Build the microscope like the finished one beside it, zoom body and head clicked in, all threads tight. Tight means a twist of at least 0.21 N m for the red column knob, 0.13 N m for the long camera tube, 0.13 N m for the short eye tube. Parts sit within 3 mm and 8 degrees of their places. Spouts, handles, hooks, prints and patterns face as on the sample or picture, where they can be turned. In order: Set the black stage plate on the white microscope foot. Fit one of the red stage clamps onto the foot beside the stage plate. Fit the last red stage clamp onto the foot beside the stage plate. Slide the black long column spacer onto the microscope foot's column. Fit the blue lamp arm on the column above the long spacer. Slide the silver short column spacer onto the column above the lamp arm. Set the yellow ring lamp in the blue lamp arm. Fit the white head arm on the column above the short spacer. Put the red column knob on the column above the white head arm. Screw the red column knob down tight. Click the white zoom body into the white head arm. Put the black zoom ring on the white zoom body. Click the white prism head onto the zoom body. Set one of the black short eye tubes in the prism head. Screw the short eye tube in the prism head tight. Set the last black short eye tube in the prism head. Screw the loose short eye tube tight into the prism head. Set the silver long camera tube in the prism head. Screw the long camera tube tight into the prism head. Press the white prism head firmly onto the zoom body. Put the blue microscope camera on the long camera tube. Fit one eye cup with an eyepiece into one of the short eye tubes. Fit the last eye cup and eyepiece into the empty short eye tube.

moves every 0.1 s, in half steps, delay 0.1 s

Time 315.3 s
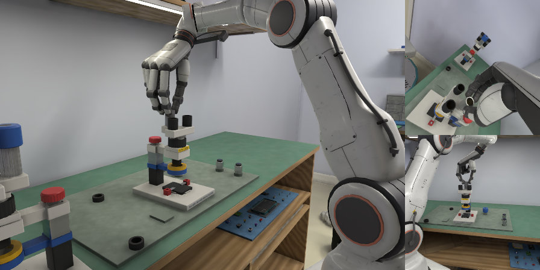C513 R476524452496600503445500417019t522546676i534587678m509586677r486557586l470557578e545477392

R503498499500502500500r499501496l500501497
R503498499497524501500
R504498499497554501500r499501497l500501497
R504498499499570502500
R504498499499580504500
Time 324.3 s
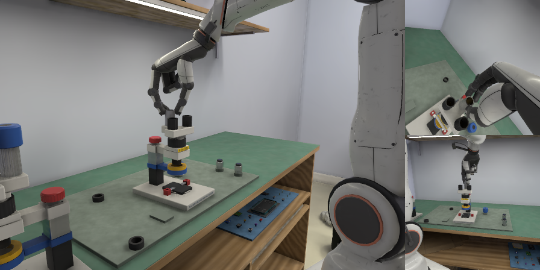C513 R477525452496600501403496523017t517548675i534588678m509586676r486559581l469559574e564464360

hold
hold
R503498499500518500500t510510498i498493498r500501500
R503498499499534502500t511516495i497490496m499495498l501499501
R501498498499524502500t512518495i497489496m499494498
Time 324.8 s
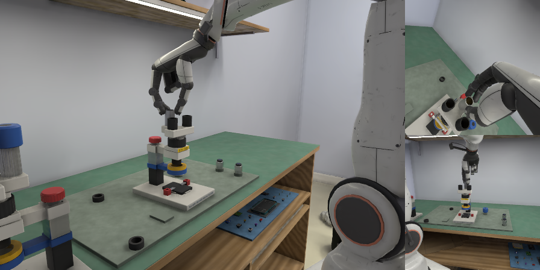C513 R477525452496600502406495533017t517548676i534588678m509585676r486560580l469560572e566464357

hold
Rm500495498l500501500
hold
R502498501502504501500t513521493i497487496m500494497
R502498501500518500500t513524492i497485495m500492497
R502496501500528500500t510519494i497489496m500494497
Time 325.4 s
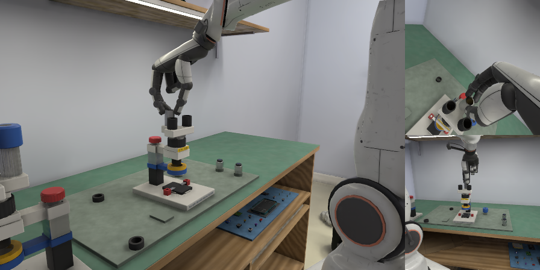C513 R477525452495600503408495540016t517549676i534587678m508584676r486561580l469560572e567464354

R500496500500520500500t504506499i499496499m500498500
R502498501500510500500t501499500i500501500m500501500
Rt502498500i500502500m500501500
R501498498t502498500i500502500m500503500
Rt501498500i500502500m500503500
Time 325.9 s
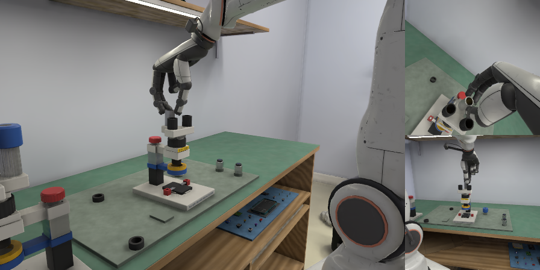C513 R477524452496600503415495552019t516547676i535589678m508585676r486561580l469560572e569464352

Rt502493500i500505500m500506500r500499502l500499502
R503498499t503487500i499510500m500511501r500498506l500500504
Rt503490500i499507500r500498505l500498505
Rt502494501m500507501r500498509l502497508
Rt502499501l502496505
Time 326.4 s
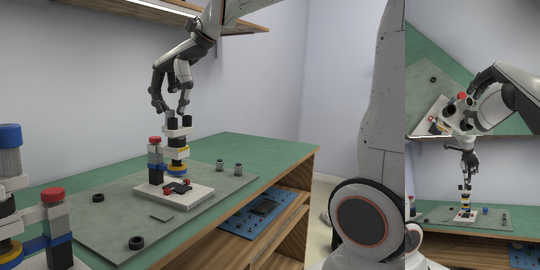C513 R477524452496600503415495553041t519535676i534598678m508596677r486559585l468559576e569464352

Rr500499507l501499503
Rr500500503l500500503
Rr500500502
hold
R498498499499506497500
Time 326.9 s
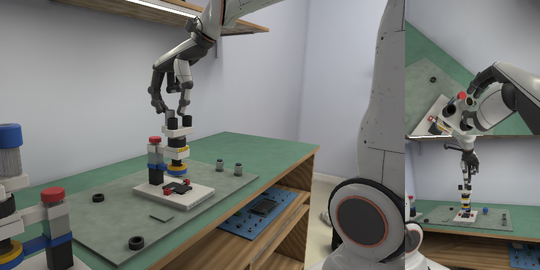C513 R477524452496600503415495553044t521534677i534599678m509599677r486557593l469556584e569464352

R496498501498514495500
R493502502496516494500
R494506500497514497500
R496514499499508497500
R500522500
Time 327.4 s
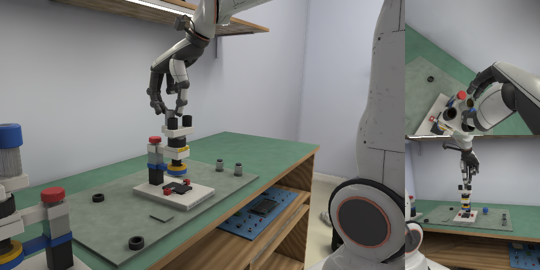C513 R476525452499600500421499562043t521534677i534599678m509599677r486557594l469556584e568464353

R502530501
R503530499
R503520499
R503512499
R502512501
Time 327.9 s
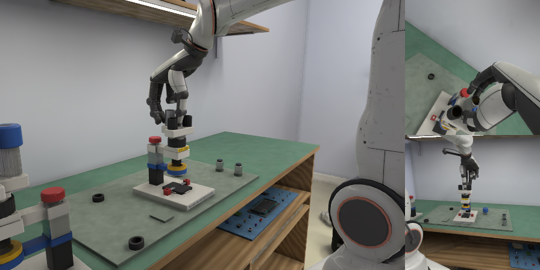C513 R476532452500600500422500562044t521534677i534599678m509599677r486557594l469556584e568464353

R502520501
R502528501
R502534501
R500540500
R500546500
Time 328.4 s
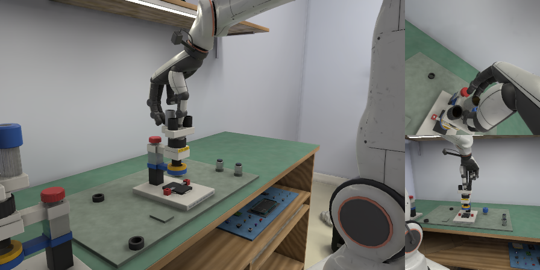C513 R476532452501600500422501562044t521534676i534599678m509599677r486557594l469556584e567464354

R499548502
R497548503
Rt500501501
hold
hold
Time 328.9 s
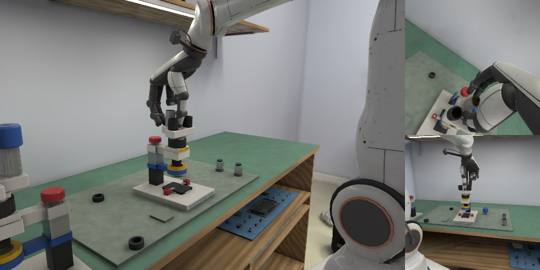C513 R476533452502600498422503563045t521533676i534599678m509599677r486557594l469556584e566464355

R500538500t500502500i500499500m500499500
R500524500t501506500i500498500m500498500r500500497l501500498
R500498500t500500501i500501500m500501500r500500501l501500501
R499470502r500500501
R499442502
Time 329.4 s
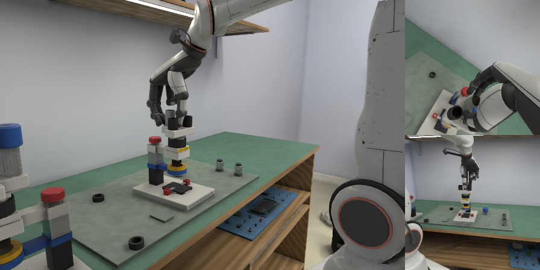C513 R476532452503600498422503562042t521534676i534598678m508598677r486557592l470556583e566464355

R502428501
R504442508503496503500
R505462523501492503500
R508484548499486502500
R509500569499478502500
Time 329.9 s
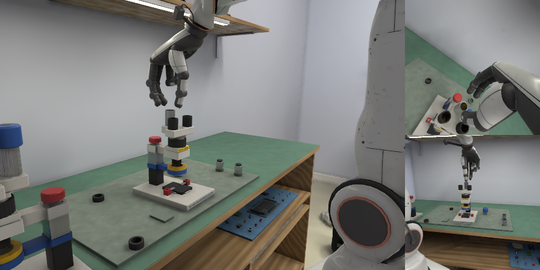C513 R476518455500600501420499560045t521533677i534599678m509600677r486557594l470556585e566464355

R513516588501472504500
R515532595501470504500
R516550593502470505500
R513566583503474503500
R510578561501482503500
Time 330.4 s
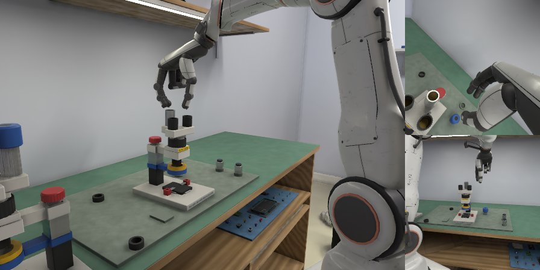C513 R479524478497600501407497537045t521533677i534599678m509600677r486557594l470556585e557468376

R507586541501488503500
R504588518
R502588505502498501500
R501590498
R501586496
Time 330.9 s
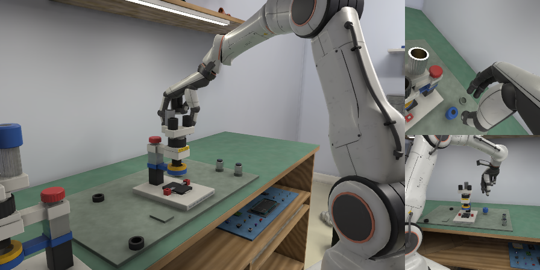C513 R480548488496600501404496526045t521533677i534599678m509600677r486557594l470556585e554473389

R501578496
R501566498
R501544498
R501524498
R501510498
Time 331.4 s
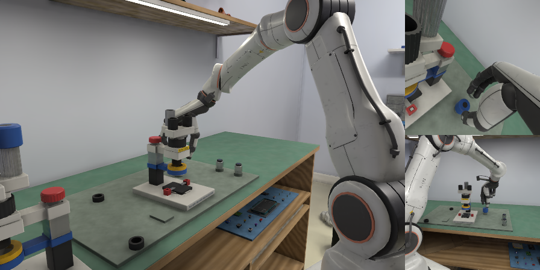C513 R480568488496600501404496526045t521533677i534599678m509600677r486557594l470556585e552475392

hold
hold
hold
R503504499
R501512498
R501524498
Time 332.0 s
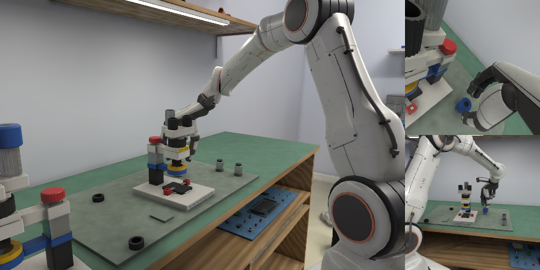C513 R480570488496600501404496526045t521533677i534599678m509600677r486557594l470556585e552475393

R501530498t500504499i500498500m500498500
R501526498t500507499i500496500m500496500
R503516499t500506500i500496500
Ri500496500m500496500
Rt500503500i500496500m500496500
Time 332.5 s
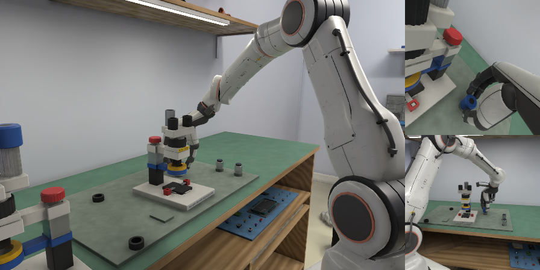C513 R480576488496600501404496526036t521539676i534596678m508596677r486557594l470556585e552476394

R501498498t500503500i500496500m500496500
Rt500504499i500499500m501500500l500500499
Rt501511498i499496499m500497499r500500496l500500497
Rt502518495i499493498m500494497l500500496
R501494498t502519495i499491497m499492497r500500496l501501496
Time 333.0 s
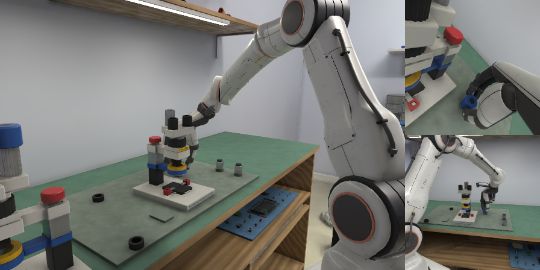C513 R480577488496600501404496526032t521541677i534594678m509594678r486557593l470556584e552476394

R501484498t502519495i499489497m500490497r500500496l501501496
R500466500r500500496
R502444501m500491497r500501496l500501497
R503426499r500501496l500501497
R501414498
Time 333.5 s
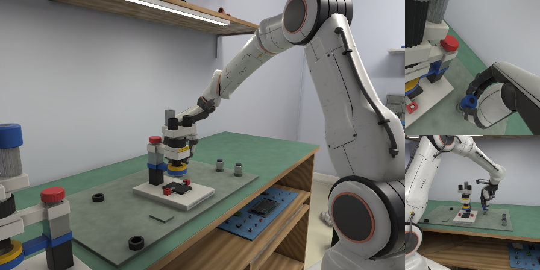C513 R480570488496600502404495526030t521542676i534593678m509593677r486557586l470557578e552475392

R501408498t502517495i498491498m499492497r499501496l500501497
R501410498l500501497
R502408501r499501497l500501497
R502408501t502516496m500493498r500502498
R500412494
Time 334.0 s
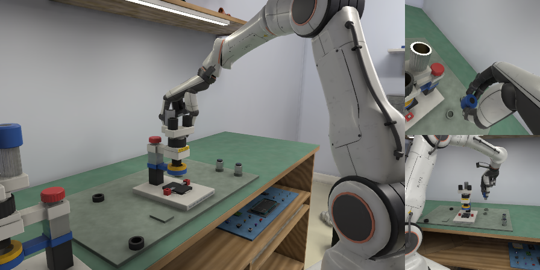C513 R480545488496600502404495526030t521542676i534593678m508593677r486559581l469559573e554472388

R500408481500498500500
R498408463500496500500
R498414442500494500500
R495424424500492500500t501515496i499491498r499501499
R496434411501490503500
